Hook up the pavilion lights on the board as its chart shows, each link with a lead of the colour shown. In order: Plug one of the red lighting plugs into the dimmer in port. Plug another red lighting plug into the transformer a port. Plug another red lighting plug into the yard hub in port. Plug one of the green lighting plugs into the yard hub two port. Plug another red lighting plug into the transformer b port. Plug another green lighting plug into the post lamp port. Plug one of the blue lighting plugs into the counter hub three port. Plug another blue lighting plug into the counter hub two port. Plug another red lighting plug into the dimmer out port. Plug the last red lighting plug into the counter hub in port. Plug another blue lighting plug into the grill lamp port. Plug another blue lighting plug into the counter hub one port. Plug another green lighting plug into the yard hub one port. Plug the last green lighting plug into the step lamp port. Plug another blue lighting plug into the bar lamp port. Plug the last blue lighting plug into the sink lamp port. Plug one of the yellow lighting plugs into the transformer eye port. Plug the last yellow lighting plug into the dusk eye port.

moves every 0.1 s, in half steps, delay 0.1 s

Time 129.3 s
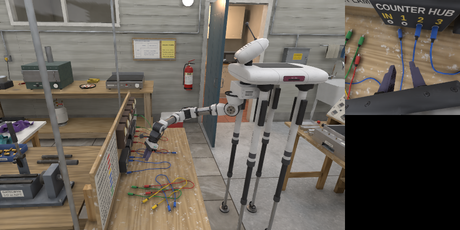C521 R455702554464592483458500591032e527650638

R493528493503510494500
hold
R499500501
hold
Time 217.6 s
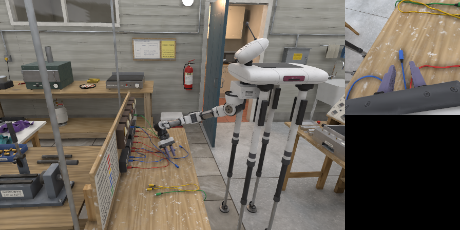C521 R502705571541577450422500437033e546667659

R535538465500510500500
R537542463500512500500
R530542470
R516538482500504500500
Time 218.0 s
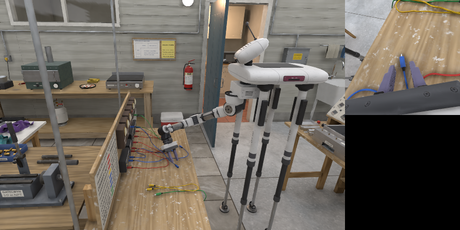C521 R509713564537577447418500443033e551674658

R506528492
R503518497
R500508500
hold
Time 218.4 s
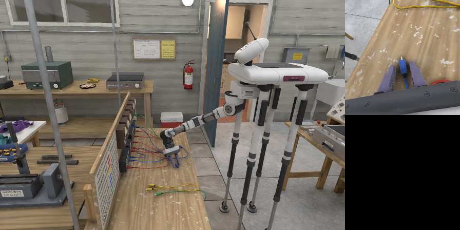C521 R511717562536576447418500443033e552675658

hold
R499504501500500500468
hold
hold
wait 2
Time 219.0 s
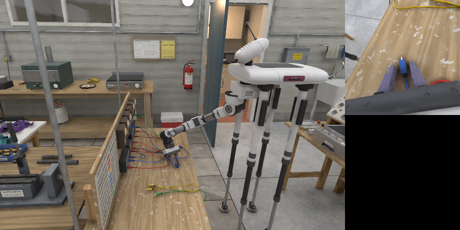C521 R511717562537576447418500443024e552675658

hold
hold
hold
R497474497501502501500e497496500
R492442497500506500500
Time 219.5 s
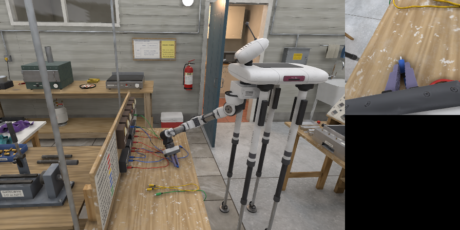C521 R510717563537576447417500444013e552675658

R473412490500522500500
R453404487499540499500
R436418482499552499500
R426442480499560499500
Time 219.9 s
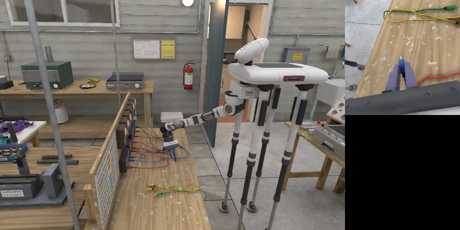C521 R504700560525577441408500461013e549670660

R421466480500562500500
R422482482500564500500
R422494482500564500500e496506490
R422496485499564501500
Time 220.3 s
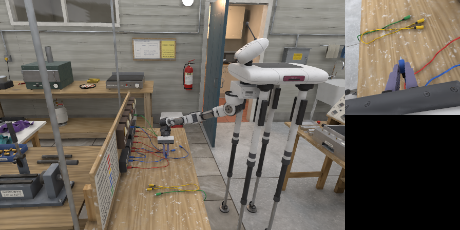C521 R487694556498577436400501505013e547668659

R421496486499564501500
R421496486500564500500
R424500486500564500500
R424502486500564500500
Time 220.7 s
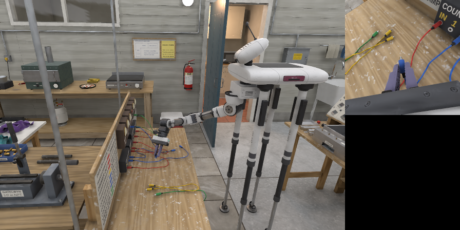C521 R471693553470577444412501548013e543667654

R424502489500564500500
R425502490500564500500
R425502490501564501500
R426508492501564501500
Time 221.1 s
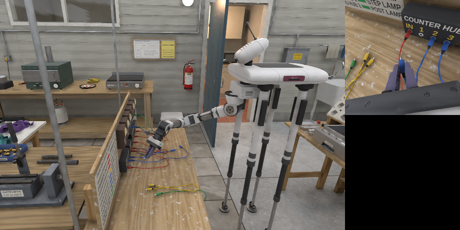C521 R456693551448577462442501582013e536667643

R428524493501564499500
R432540494501562499500
R446550494503550500500e476492428
R462550496501536501500e482486451
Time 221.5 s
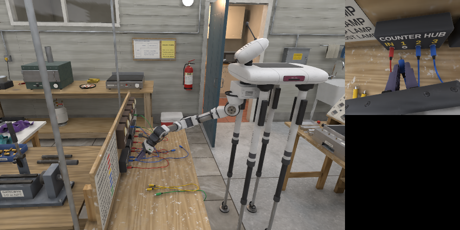C521 R441698549437577488483501598013e530665626

R480532500501520501500e489488475
hold
hold
R500502500
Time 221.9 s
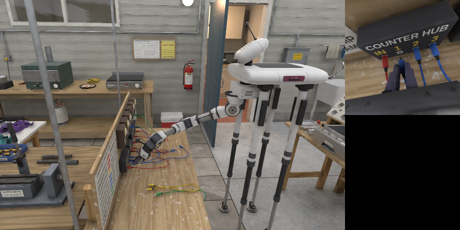C521 R438703549436576497495500600013e528663623

hold
hold
R490502499
R479502499
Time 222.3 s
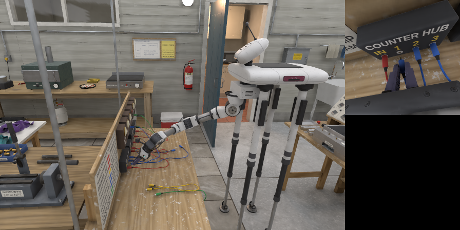C521 R437704549436577497495500600013e528663623

R475502497
R477500497
R476500499
R473502499
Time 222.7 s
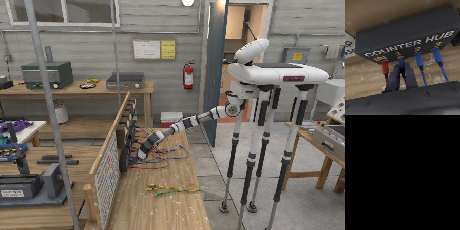C521 R433704549436577497495500600013e527661619

R476502499
R484502499
hold
hold
R493500499
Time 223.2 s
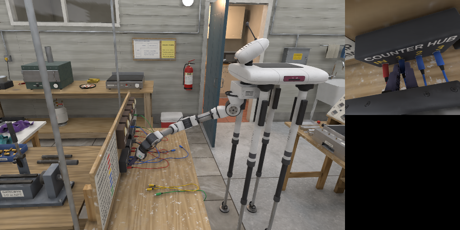C521 R432704549437578497495499600013e527661618

R500498500e500494511
R503498500e499492513
hold
hold
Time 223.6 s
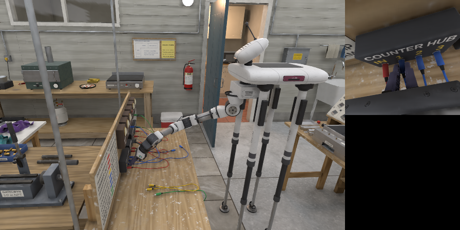C521 R432704549436577497495500600013e526660620

hold
R500500500500500500519
R499500499
R499502499
R501498499
R518478499
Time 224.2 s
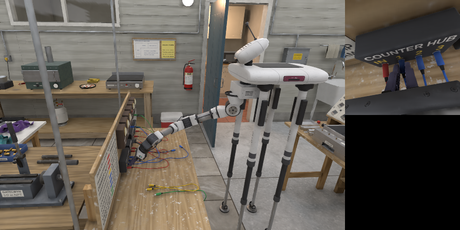C521 R432704549436577497495500600027e526660620

R540454494
R568448480500498500500
R589458464500496500500
R602476455
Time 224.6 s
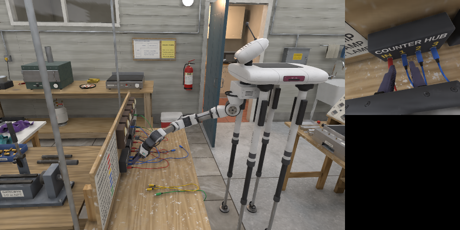C521 R442696546436576496494500600032e527660624

R605488452501496499500e501500504
R606498445500496497500e494488494
R602502438500494497500e493492479
R590506421501494499500e493498456
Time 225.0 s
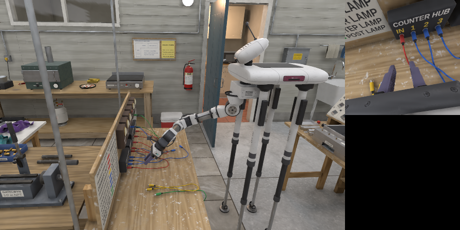C521 R463693535436577494491500600032e526659623

R576512409501492499500e484480439
R566522402500492500500e486480429
R561532405500492500500e494492426
R562540404499492499500e496488422
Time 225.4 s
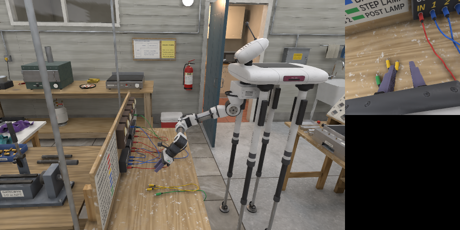C521 R478696517436576491485500599032e525657609

R556540409499492499500e500488424
R547534425500494500500e506498435
R538526445500496500500
R521516470
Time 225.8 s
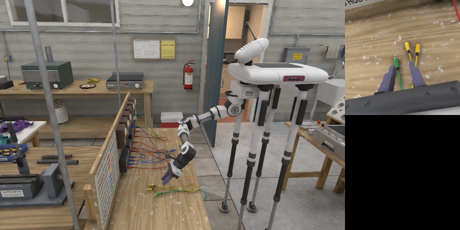C521 R489704500437577488481500598032e525656595

R507504490500498500500
hold
hold
R486512497500494500500
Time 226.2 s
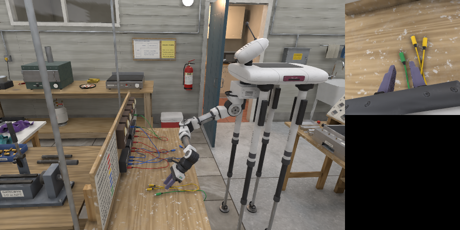C521 R491705497437577487480500598032e526656594

R469526494500488500500
R456538493500482500500
R455542492500482500500
R467542493500488500500
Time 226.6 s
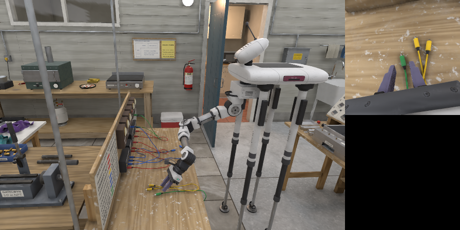C521 R484711496439577482471500596032e526657596

R483538494499494499500
R493526496
R496516499
hold
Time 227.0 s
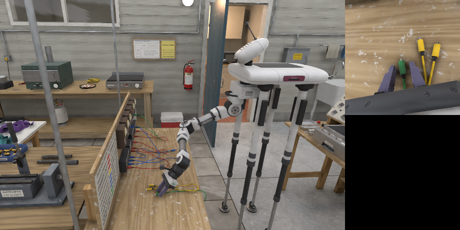C521 R481717495440577479467500594032e527659595

R500506500
R500506500500500500500
R500506500500500500468
hold
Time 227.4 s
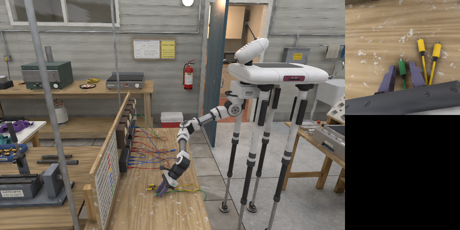C521 R481717495439577479467500594032e527659595

hold
hold
hold
hold
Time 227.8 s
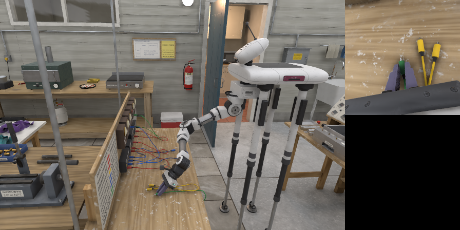C521 R481717495439577479467500595013e527659595

R501506499
hold
hold
hold
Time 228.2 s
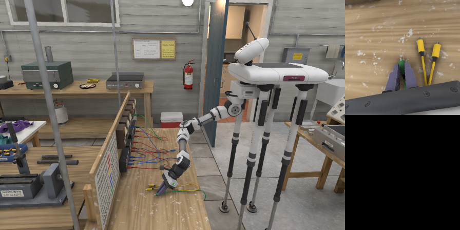C521 R481717495439576479467500594013e527660596

hold
R501478499
R497446497
R487412496499504501500
R482398493499506504500
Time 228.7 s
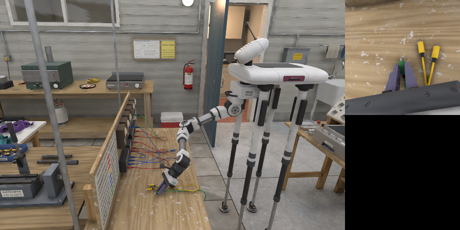C521 R480710495439577479467500595013e525655596

R475390489500508506500
R472390489500508506500
R476390490499506507500
R482390493497504508500
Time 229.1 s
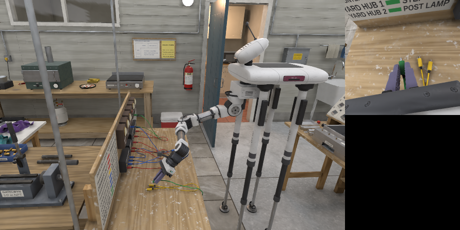C521 R475688493436574482473500596013e523645592

R483388494497502508500
R487386496496500510500
R492386497497500511500
R494386497496498513500
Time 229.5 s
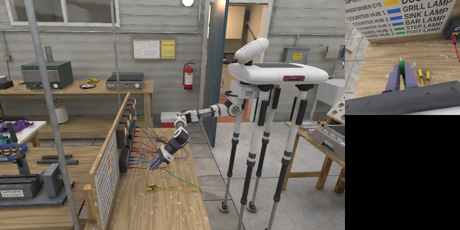C521 R472665492431569481473500596013e521634591

R496386496496498513500
R497386497496498513500
R497386497496498513500
R497386497497498514500
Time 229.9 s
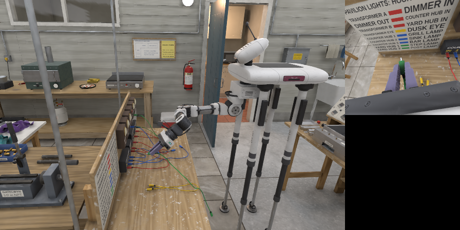C521 R471641491425562478472501596013e521623591

R497386497497496514500
R499384499496496516500
R499384501496496516500
R500384503494498517500
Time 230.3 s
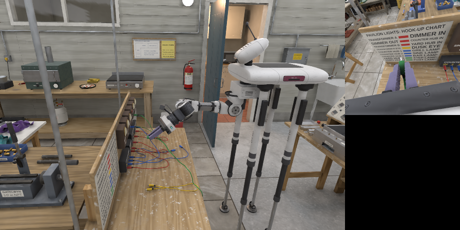C521 R471617491420554475470500595013e522611591

R503384503493496518500
R506384503493496518500
R506384506494496520500
R507384504493496521500
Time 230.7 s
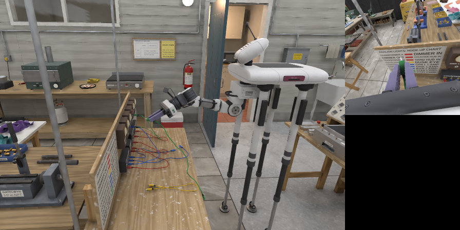C521 R471593491414543470467500595013e524601592

R510384507493498521500
R511384508492498520500
R514388511492498520500
R516396513493500518500
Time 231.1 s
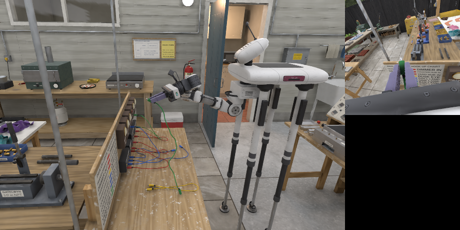C521 R473569493410528467466500594013e526592593

R514414511496500516500
R510438507496500513500
R504466504
R501488501
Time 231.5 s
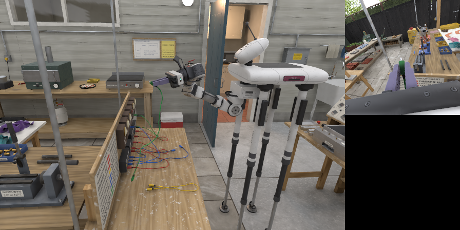C521 R476553495408518466465500594013e529586593

hold
hold
hold
hold
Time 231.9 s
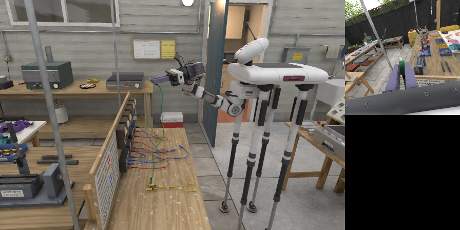C521 R476553495408517466465500594013e529586593

hold
hold
hold
hold
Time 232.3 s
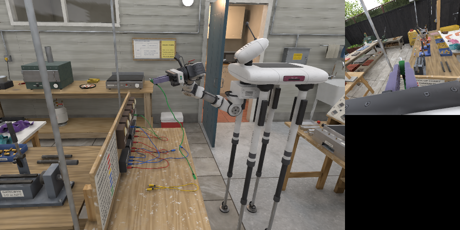C521 R476553495408517466465500594013e529586593

hold
hold
hold
hold
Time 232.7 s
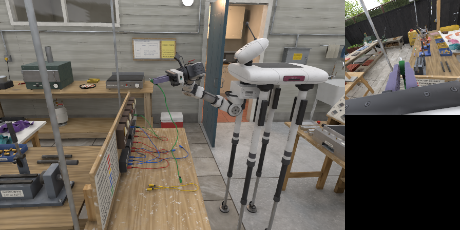C521 R476553495408517466465500594013e529586593

hold
hold
hold
hold
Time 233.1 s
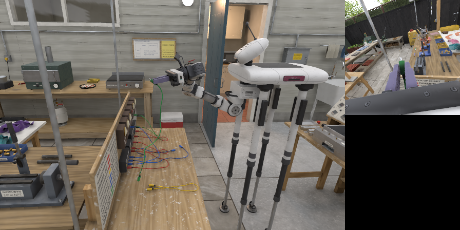C521 R476553495408517466465500594013e529586593

hold
hold
hold
hold
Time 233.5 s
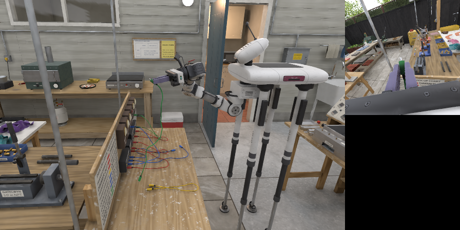C521 R476553495408517466465500594013e529586593

hold
hold
hold
hold
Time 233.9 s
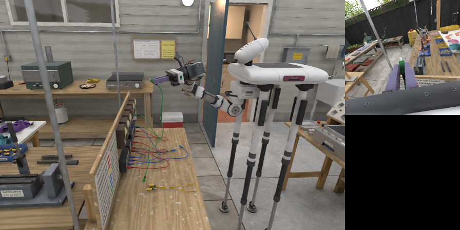C521 R476553495408517466465500594013e529586593

hold
hold
hold
hold
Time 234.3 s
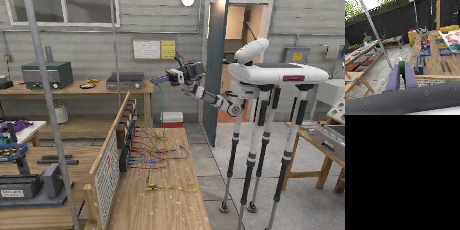C521 R476553495408517466465500594013e529586593

hold
hold
hold
hold
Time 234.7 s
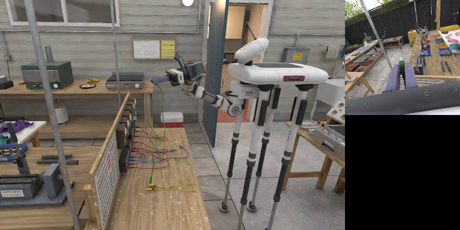C521 R476553495408517466465500594013e529586593

hold
hold
hold
hold
